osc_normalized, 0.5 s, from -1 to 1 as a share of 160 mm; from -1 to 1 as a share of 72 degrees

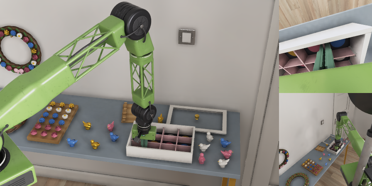R 778 14 18, 0 0 -100, -65 76 0, 3. Base. Camera -139 -1113 1339, 51 65 -56, 78 -63 -2

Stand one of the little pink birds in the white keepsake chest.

[0.000, 0.000, 0.024, 0.001, -0.002, 0.000, 0.65, 0.000, 0.000, 0.000]
